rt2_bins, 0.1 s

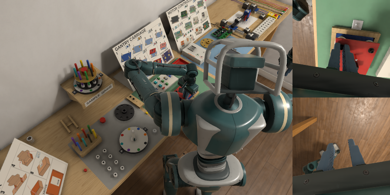R 458 -520 975, 0 1 -100, -30 -95 -1, 30. L 354 65 910, 1 0 -100, 77 64 1, 7. Base. Camera -473 318 1946, 62 -2 -78, -3 -100 0

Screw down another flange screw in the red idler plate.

0 128 128 128 128 128 128 184 128 128 128 129 128 88 255 128 128 128
